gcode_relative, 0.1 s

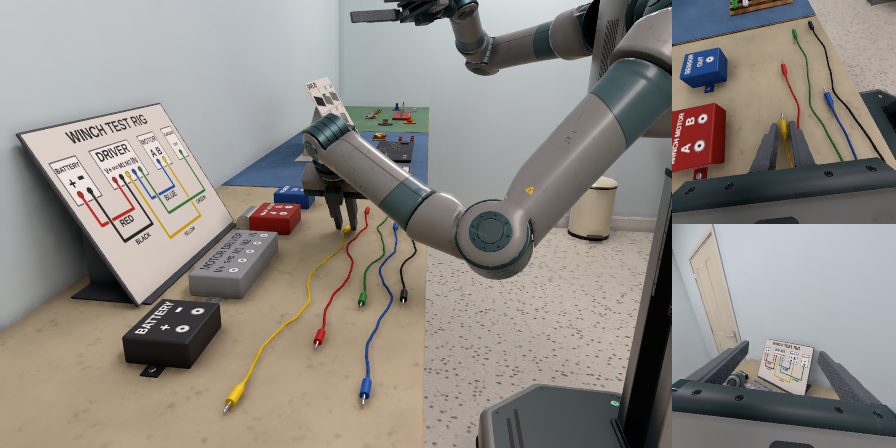R 592 -118 1267, 74 66 -7, 63 -73 -25, 128. L 610 75 826, -2 -60 -80, -100 3 0, 21. Camera 410 1128 1187, 20 -93 -32, -98 -21 0

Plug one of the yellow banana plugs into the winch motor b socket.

T2 G91 G1 X0.0 Y-0.3 Z-0.5
